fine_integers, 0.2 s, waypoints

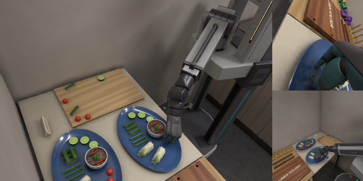R 427 418 26, 21 -5 -98, 11 99 -3, 1, tips 15 33 122, 16 62 122, 6 36 86, -8 32 79, -18 32 70. Base. Camera 804 892 879, -25 -67 -70, -96 26 9
42716,41834,2571,1570,29251,-639,129,1477,3280,12232,1577,6188,12217,649,3629,8640,-844,3177,7853,-1799,3206,7025,0,0,0

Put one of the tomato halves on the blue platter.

43056,42139,5238,1570,29258,-638,678,1477,2830,12232,1477,6688,12316,650,3637,8655,-920,3127,7740,-1756,3264,7126,-9,-1,1
